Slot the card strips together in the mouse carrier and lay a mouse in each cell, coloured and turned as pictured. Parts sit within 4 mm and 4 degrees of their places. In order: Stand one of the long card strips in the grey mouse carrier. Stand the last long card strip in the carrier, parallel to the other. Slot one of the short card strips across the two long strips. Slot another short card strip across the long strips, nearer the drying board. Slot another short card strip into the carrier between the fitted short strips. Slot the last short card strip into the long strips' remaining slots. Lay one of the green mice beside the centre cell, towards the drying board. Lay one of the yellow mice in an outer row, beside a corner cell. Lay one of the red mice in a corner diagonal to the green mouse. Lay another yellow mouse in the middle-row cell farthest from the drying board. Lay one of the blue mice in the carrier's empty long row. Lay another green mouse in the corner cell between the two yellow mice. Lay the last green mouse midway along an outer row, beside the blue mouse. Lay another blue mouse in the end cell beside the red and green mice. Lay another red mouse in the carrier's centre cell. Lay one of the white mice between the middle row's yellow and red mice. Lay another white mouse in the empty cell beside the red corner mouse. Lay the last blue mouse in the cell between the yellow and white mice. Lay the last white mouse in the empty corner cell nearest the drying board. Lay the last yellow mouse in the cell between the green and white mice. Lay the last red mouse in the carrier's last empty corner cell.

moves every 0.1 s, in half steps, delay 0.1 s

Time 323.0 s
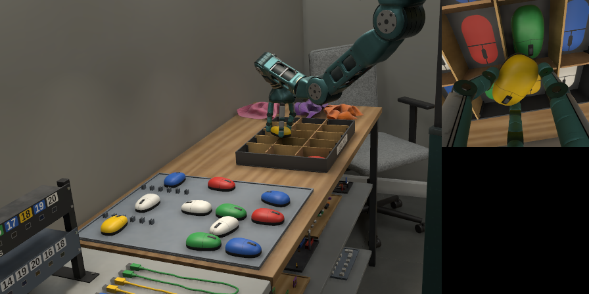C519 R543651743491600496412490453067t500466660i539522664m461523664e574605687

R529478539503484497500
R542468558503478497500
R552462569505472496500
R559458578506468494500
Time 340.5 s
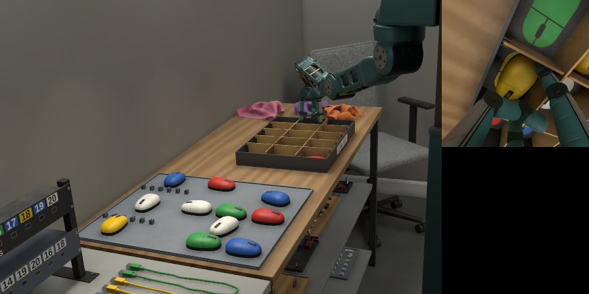C519 R579663789500600499456499410059t500530607i536521664m464521664e591609711

R499500498
R497500497
R497496497
R497488499
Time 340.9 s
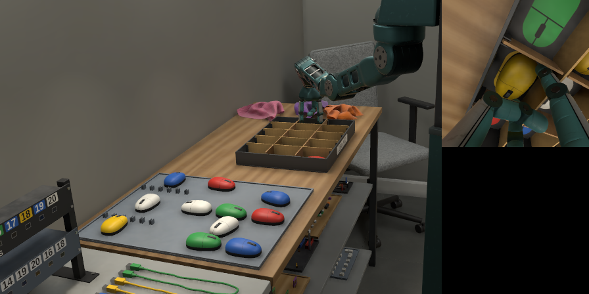C519 R579662789500600499456499410060t500530606i536521664m464521664e591610711

R500478500
R500470500
R500466500
R500466500
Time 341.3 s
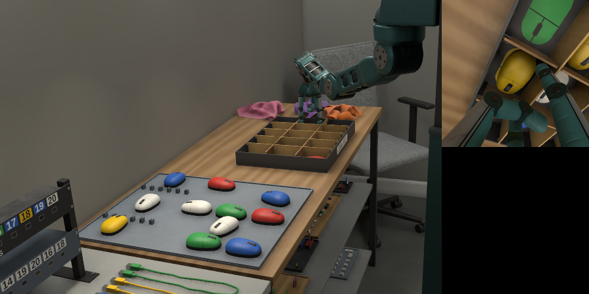C519 R578656789500600499456499410059t500530606i536521664m464521664e591609711

R500478500
hold
hold
hold
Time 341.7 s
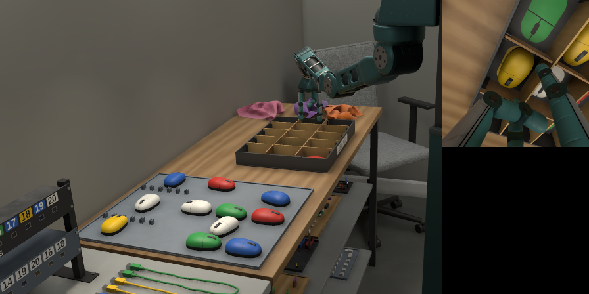C519 R578654788500600499456499410060t500530606i536521664m464521664e591608712

R496500493500496500500
R489500487500494500500
R493504490
R497510497500498500500
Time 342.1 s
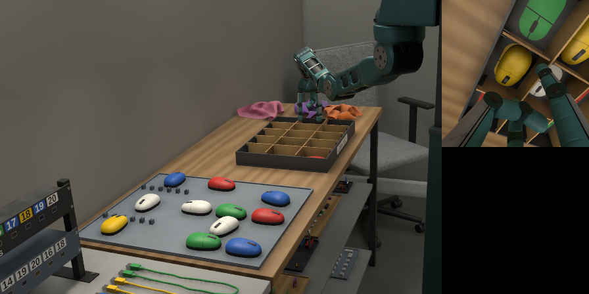C519 R577654787499600499459499409059t500530606i536521664m464521664e591610710

R500518500
R500524500
R500528500
R500530500
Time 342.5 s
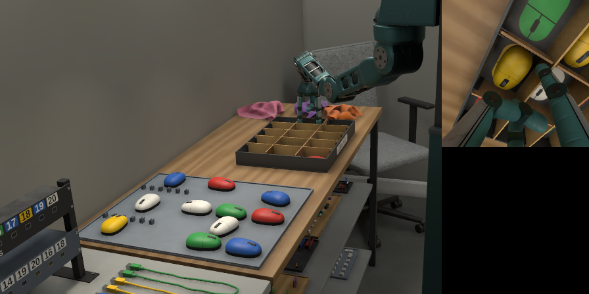C519 R577658787499600499459499409059t500530607i536521664m464521664e591611710

R500526500
R500520500
R500512500
R500506500
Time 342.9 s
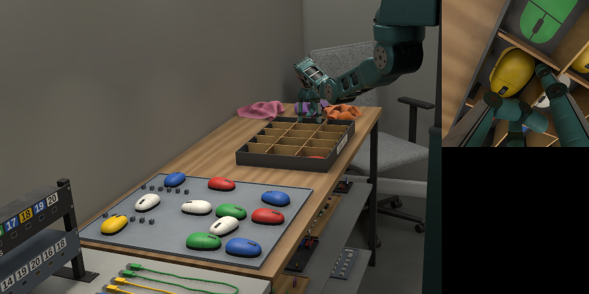C519 R577663787500600499459499409060t500530606i536521664m464521664e591612709

R503502501500504500500
R503500501500510500500
R503498503500512500500
R503500503500510500500
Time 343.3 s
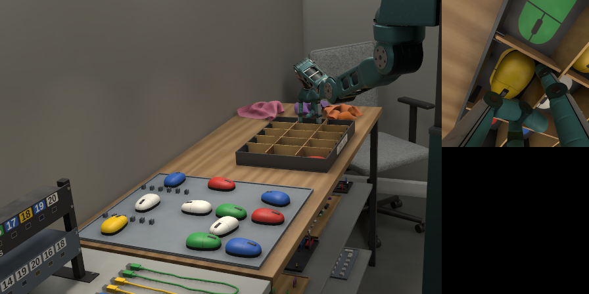C519 R577664787499600499455499411059t500530607i536521664m464521664e591612709

R505500503500504500500
R503500501500496500500
R503500503500492500500
R503500503500490500500
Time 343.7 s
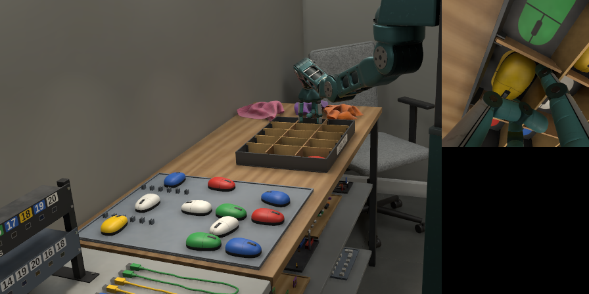C519 R578664788499600499454499411060t500530606i536521664m464521664e591611710

hold
hold
R499500498
R497500497
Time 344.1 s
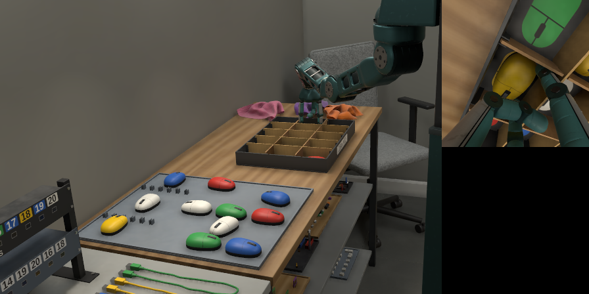C519 R579664788499600499457499410060t500530607i536521664m463521664e591611710

R497494497500498500500
R497486499
R500476500
R500468500
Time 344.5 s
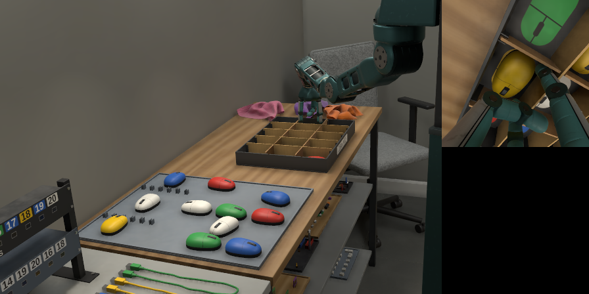C519 R578662788499600499458499409060t500530606i536521664m463521664e591612710

R500462500
R500462500
R500474500
hold
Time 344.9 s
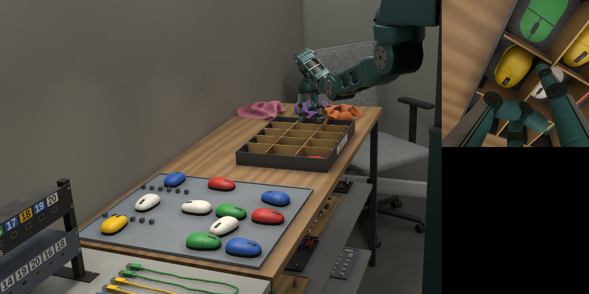C519 R578654788499600499458499409060t500530606i536521664m463521664e591610711

hold
hold
R497500497
R496502493502498499500
R496506495
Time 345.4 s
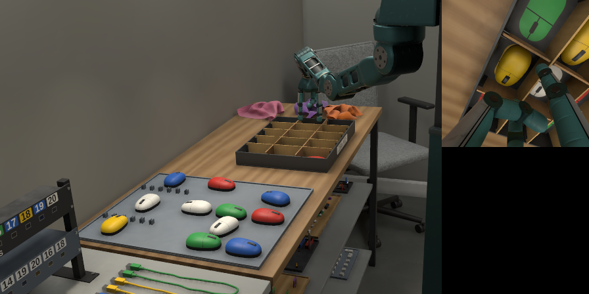C519 R578654787500600499459499409060t500530607i536521664m463521664e591611710

R499510498500500500500
R500518500
R500528500
R500534500
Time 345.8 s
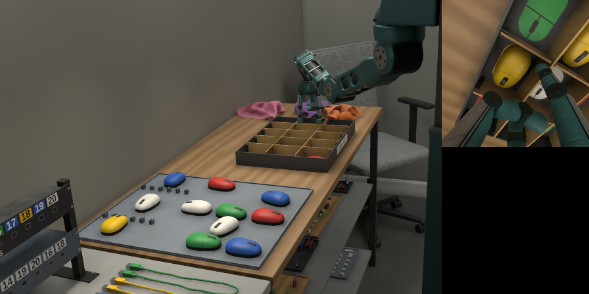C519 R577657787500600499459499409060t500530606i536521664m463521664e591611710

R499534498
R500528500
R500520500
R500514500
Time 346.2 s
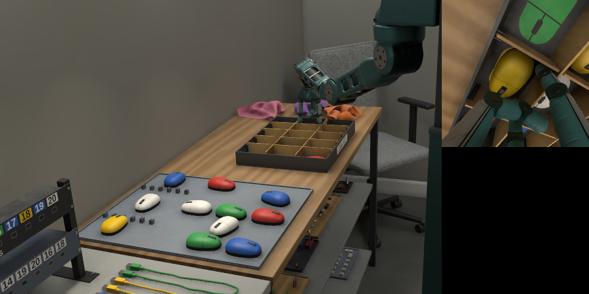C519 R577663787500600499459499409060t500530607i536521664m463521664e591613709

R500508500
R501504502500504500500
R503500501500508500500
R503498501500510500500
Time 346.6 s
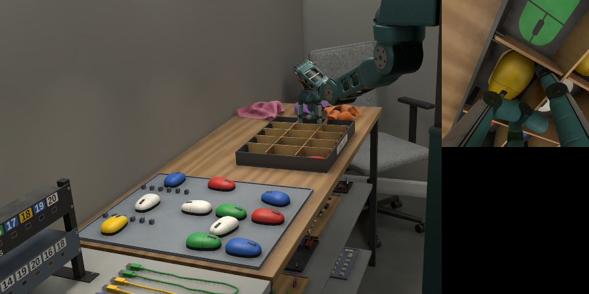C519 R578665787499600499456499410060t500530606i536521664m463521664e591613709

R503498503500508500500
R503500503500502500500
R503500501500496500500
R501500502500492500500
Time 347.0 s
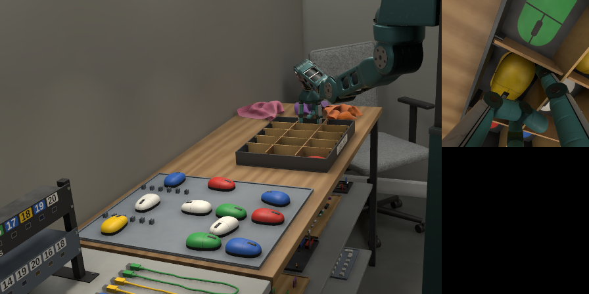C519 R578665787499600499454499411060t500530606i536521664m463521664e591612710

R501500502500492500500
hold
R500500500500498500500
hold
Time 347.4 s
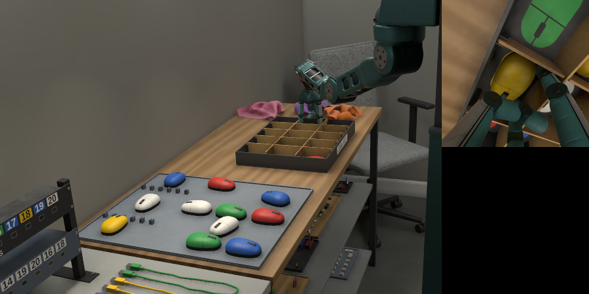C519 R578665788500600499458499409060t500530607i536521664m463521664e591612710

R499500498
R499494496
R497486499
R498472501
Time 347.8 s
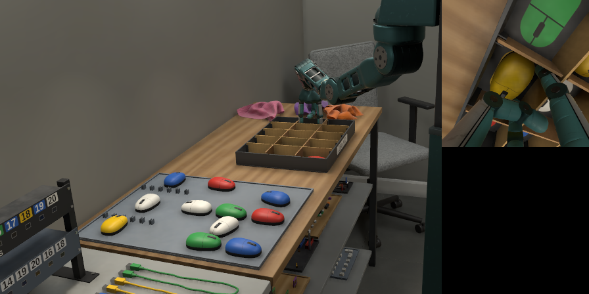C519 R578664787500600499458499409060t500530606i536521664m463521664e591613709

R500462500
R500456500
R500458500
R500474500
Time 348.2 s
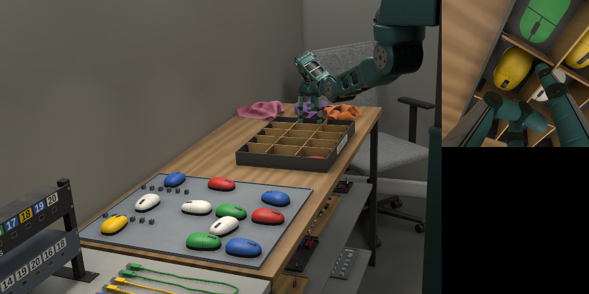C519 R578655787499600499458499409060t500530607i536521664m463521664e591610710

R500490500
hold
hold
Rt500496511
Rt500488523
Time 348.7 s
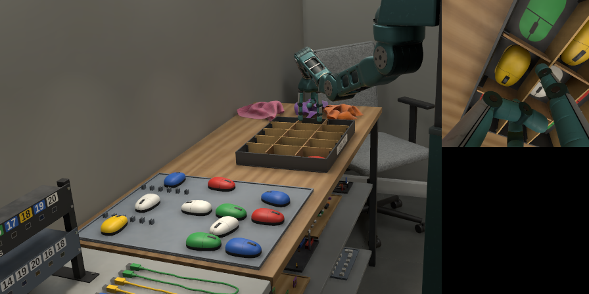C519 R578654787500600499458499409060t500530606i536521664m463521664e591610711

Rt500487523
Rt500488515
Rt500488509
Rt500488508
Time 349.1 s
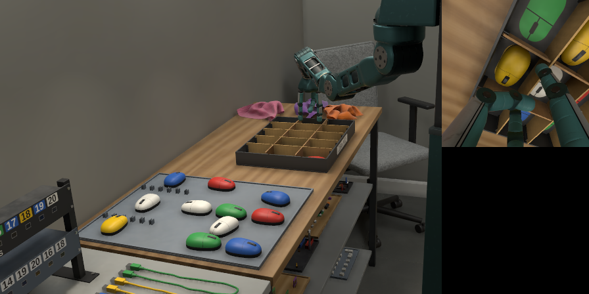C519 R578654787500600499458499409051t500517630i536521664m463521664e591610711

Rt500489506
Rt500491503
Rt500491503
Rt500491502
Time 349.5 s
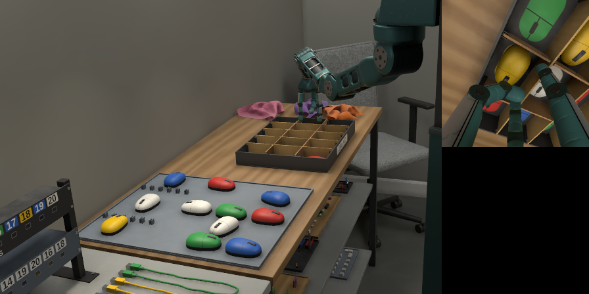C519 R578654787500600499458499409041t500502638i536521664m463521664e591610711

Rt500491502
Rt500491502
R497500497t500491501
R482496489t500491501
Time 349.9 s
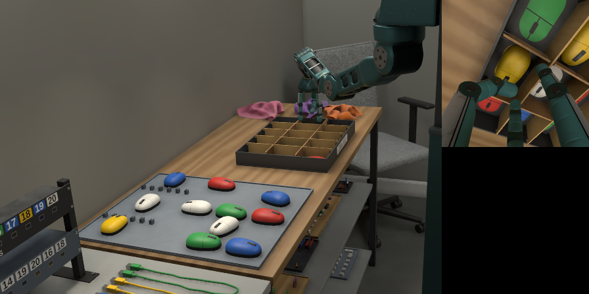C519 R578654787500600499458499409045t500492641i536521664m463521664e591610711

R460490479t500491501
R434488465497502499500t500488503
R412492449497504499500t500475510
R388494433500508500500t500475508
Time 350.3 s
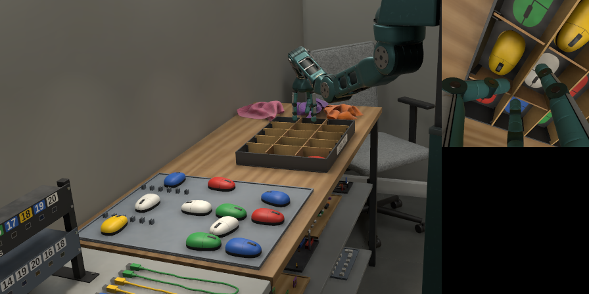C519 R570652783500600498457498410052t500481643i536521664m463521664e586611708

R373496419502512499500t500479506
R366496411503518503500t500488502
R367498408503522510500
R370498410505528515500
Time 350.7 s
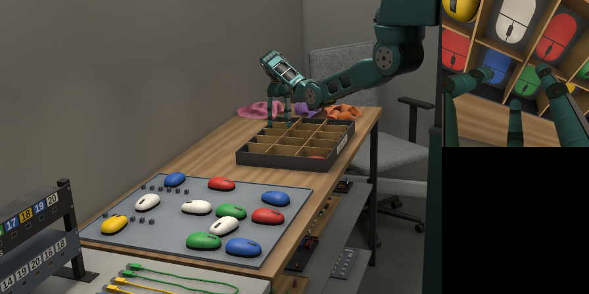C519 R543651766499600500449500414070t500454652i536521664m463521664e571612699

R372498409505534522500
R371496407503542528500
R372498409501548535500
R373498406499554542500
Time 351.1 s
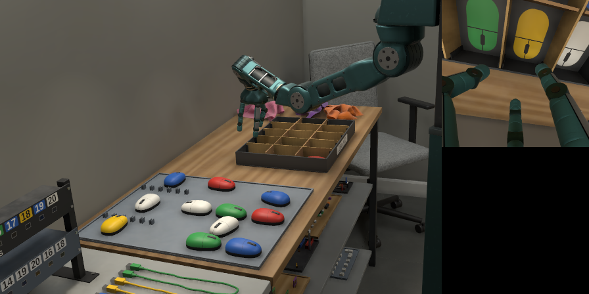C519 R511650744481598507427491433072t500452652i536521664m463521664e555611685

R376498408497560549500
R385500411492564553500
R398502413486566553500
R413504414481568550500
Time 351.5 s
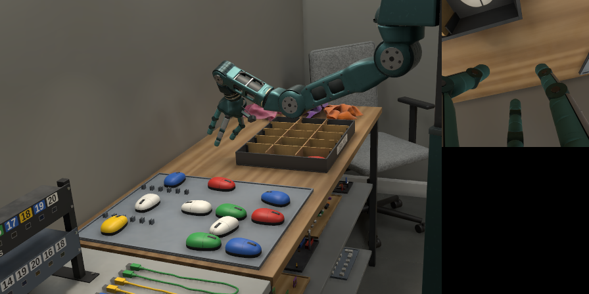C519 R486650727456588518413464465072t500452652i536521664m463521664e550612677

R427504416476570548500
R443504413469572540500
R454504410464574531500
R469506405461574521500
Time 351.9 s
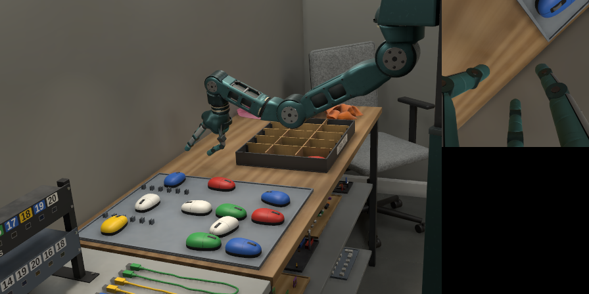C519 R469651708441575532427435519072t500452652i536521664m463521664e548616667

R482506399456574512500
R492506391453572503500
R503504386452572495500
R514504374452572488500
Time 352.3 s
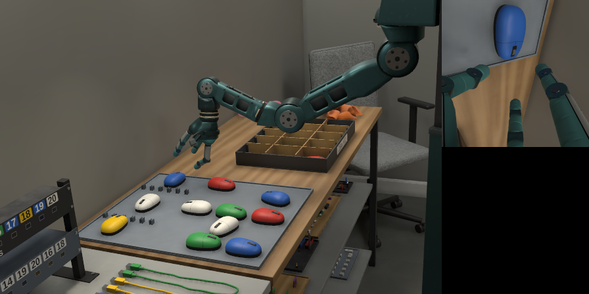C519 R465652682457582536463447577072t500452652i536521664m463521664e543616656

R523502364453570484500
R529500356458566480500
R534500350464562478500
R539500349470554480500
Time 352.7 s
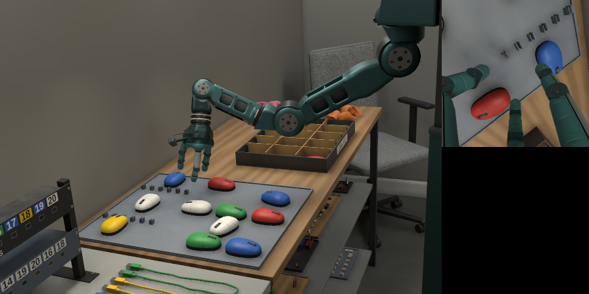C519 R470653655481595524500475597072t500452652i536521664m463521664e542616648

R543500347478548484500
R546498349485542486500
R546496349490534489500
R550494349495526491500
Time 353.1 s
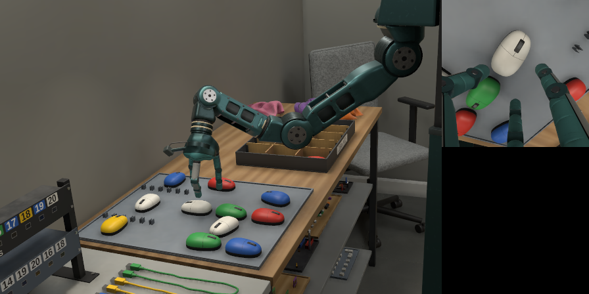C519 R479653621500599511533490594072t500452652i536521664m463521664e545622634

R554494350498518494500
R560494353499512498500
R561496358
R557502377
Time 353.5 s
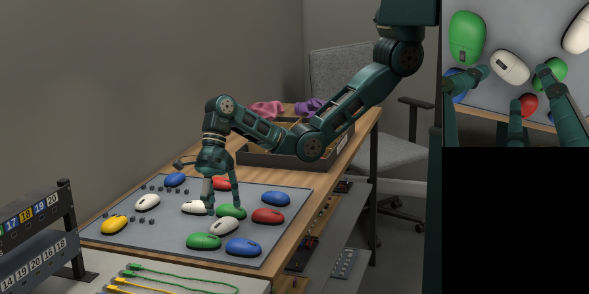C519 R492651584505599509547490588072t500452652i536521664m463521664e552626612

R548510401498498501500
R536518429498496501500
R526524456500496500500
R512528479
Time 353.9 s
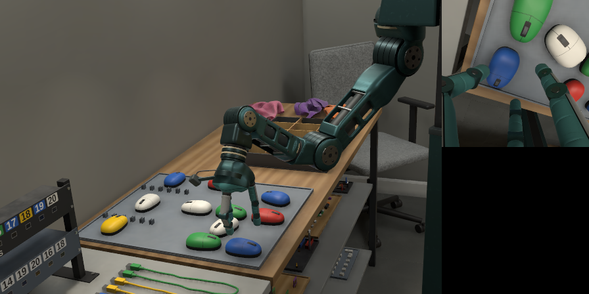C519 R501654565505599509546490588072t500452652i536521664m463521664e557627604

R504530494
R500520500
hold
R498500501
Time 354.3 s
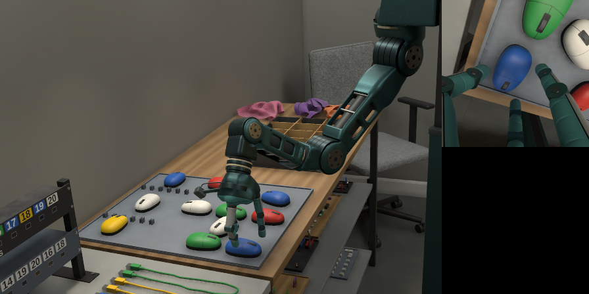C519 R503659563505599509545490589072t500452652i536521664m463521664e559629603

hold
hold
R499506503499500503500
R497516503
R499526503
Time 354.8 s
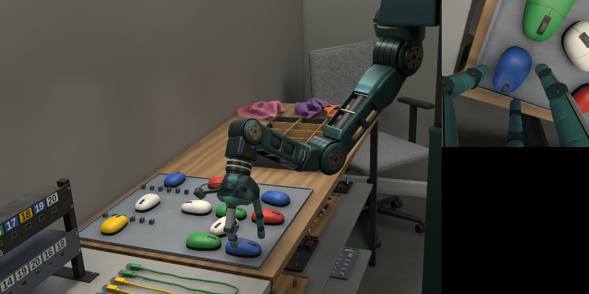C519 R502660563504600508545491589072t500452652i536521664m463521664e559629604

R501530502
R500528500
R500520500
R502510499
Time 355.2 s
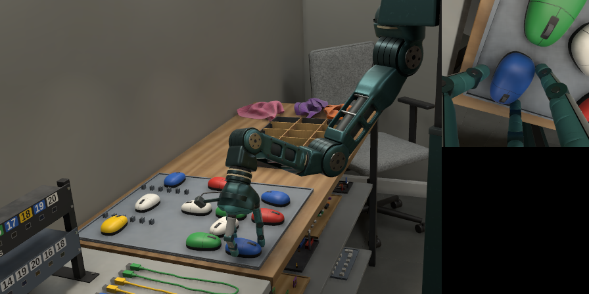C519 R502666563504600508545491589072t500452652i536521664m463521664e561631605

R500504500
hold
hold
Rt500511500
Rt500509503
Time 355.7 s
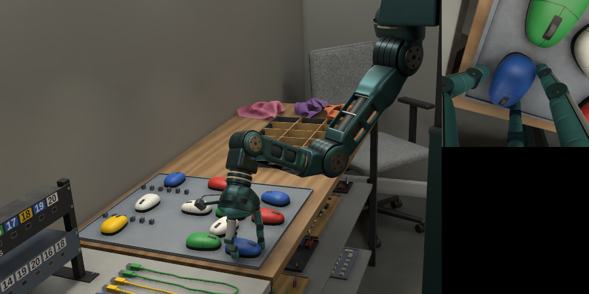C519 R502667563504600508545491589072t500452652i536521664m463521664e561632605

Rt500507504
Rt500507503
Rt500508503
Rt500508503
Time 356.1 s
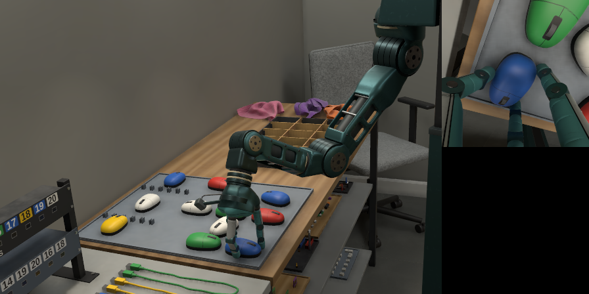C519 R502667563504600508545491589066t500460656i536521664m463521664e561632605

Rt500509502
Rt500514500
Ri498499500m502499500
Ri497499500m503498500
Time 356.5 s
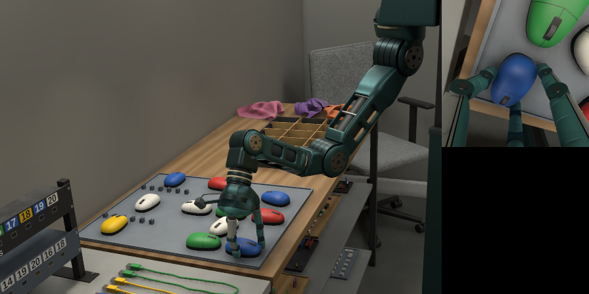C519 R502666563503600507545492589067t500464660i538522664m462522664e561632605

Ri495498500m505497500
hold
R503504503
R503498503
R503488503
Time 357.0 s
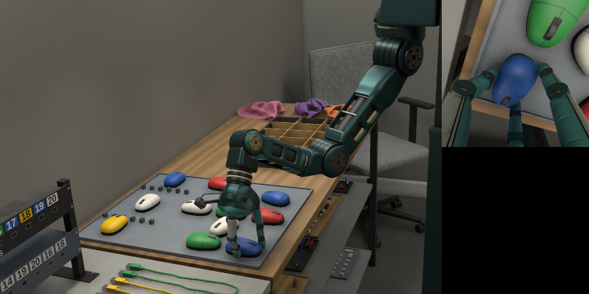C519 R502666563503600508545492589067t500464660i538522664m461522664e561632605

R501474502
R500462500
R500458500
R500460500
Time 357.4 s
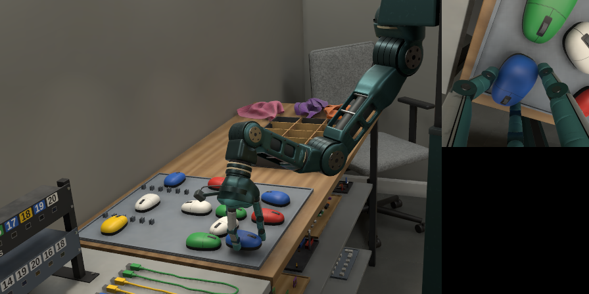C519 R502660563504600508545491589067t500465660i538522664m461522664e560630604

R500476500
hold
hold
hold
R500488500
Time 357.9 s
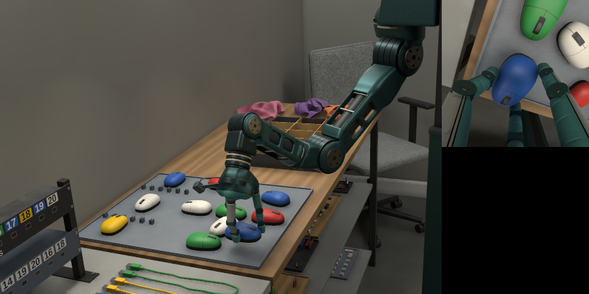C519 R502656563504600508545491589067t500465660i538522664m461522664e558628603

R499476504
R493474517
R484478537
R472480564499500498500
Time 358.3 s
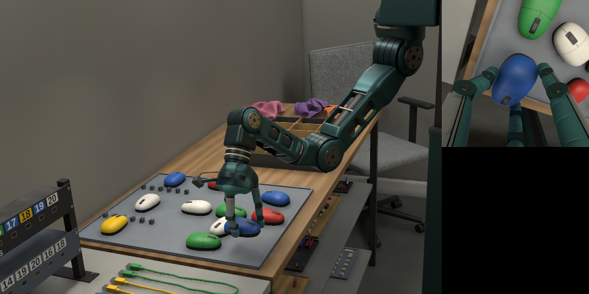C519 R501652566504600508545491589067t500465660i538522664m461522664e556626605

R461486588501498496500
R451492615501496496500
R444498634499492498500
R446504644499486498500
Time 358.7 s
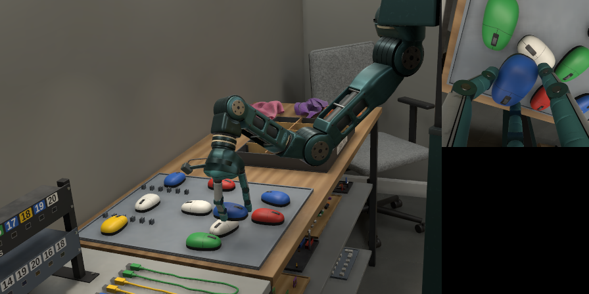C519 R494649583506599508544490589067t500465660i538522664m461522664e551625613

R448506645500482500500
R450506644503480501500
R454508645504476505500
R456508644507468508500
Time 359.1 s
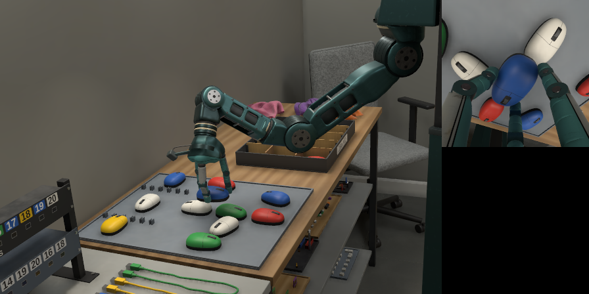C519 R482651615505599509532490594067t500465660i538522664m461522664e544621631

R459508646512462511500
R461506645519456515500
R463506644525450517500
R466506643533442519500
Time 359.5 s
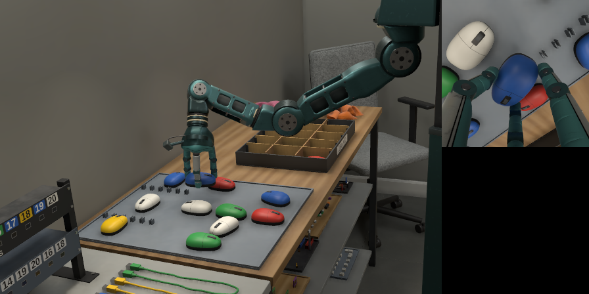C519 R473653647494598517506483598067t500465660i538522664m461522664e540613646

R472504641539434517500
R479502631540428512500
R487500622540426508500
R496500611540426500500
